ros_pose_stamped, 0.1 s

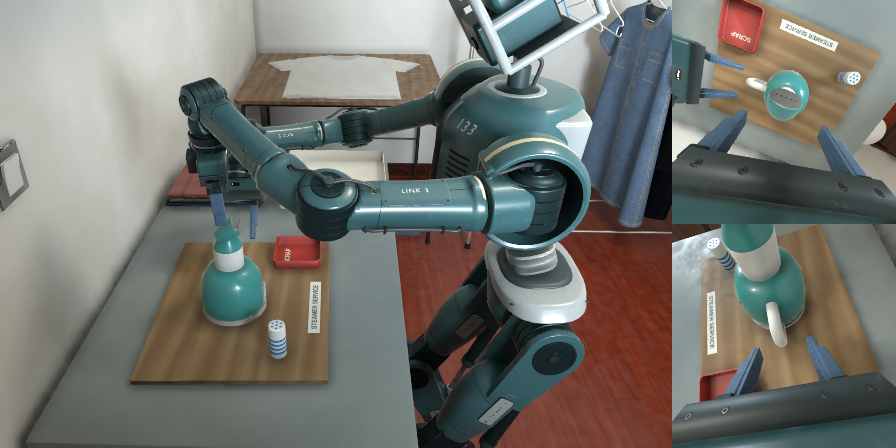R 573 -80 112, -1 62 -79, 100 2 -1, 60. L 563 63 269, -3 -10 -99, -16 98 -9, 97. Base. Camera 324 1004 794, 2 -86 -52, -100 -3 0
right_pose: {position: {x: 0.5731, y: -0.0796, z: 0.1120}, orientation: {x: -0.664, y: -0.673, z: -0.227, w: 0.235}}
right_gripper: {position: 0.0604}
left_pose: {position: {x: 0.5631, y: 0.0631, z: 0.2689}, orientation: {x: 0.081, y: -0.995, z: 0.048, w: 0.017}}
left_gripper: {position: 0.0970}
base: {forward: 0.0000, left: 0.0000, turn_left: 0.000}

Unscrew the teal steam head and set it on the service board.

right_pose: {position: {x: 0.5730, y: -0.0796, z: 0.1128}, orientation: {x: -0.664, y: -0.673, z: -0.227, w: 0.235}}
left_pose: {position: {x: 0.5704, y: 0.0575, z: 0.2548}, orientation: {x: 0.020, y: -1.000, z: 0.012, w: 0.003}}
base: {forward: -0.0002, left: 0.0000, turn_left: 0.000}
